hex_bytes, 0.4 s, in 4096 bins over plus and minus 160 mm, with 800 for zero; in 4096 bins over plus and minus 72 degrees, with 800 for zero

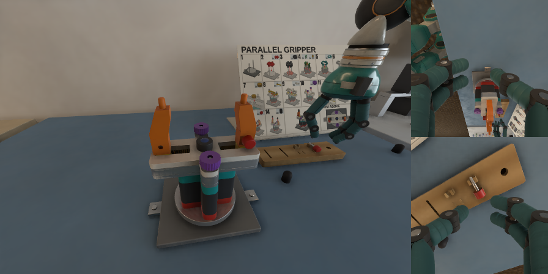R 292 173 311, 0 100 0, 96 0 -29, 26, tips 0 -22 146, 12 21 146, -12 21 147. L -287 25 101, 30 95 5, -9 -2 100, 26, tips 0 22 145, 12 -21 146, -12 -21 146. Base. Head -9 30. Camera 249, 0 51 86, 100 0 0

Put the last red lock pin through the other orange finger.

80480499B7FF7FE7F1CC7800800800800800800800800800800800800800800800CCE800800800800800800800800800800800800800800
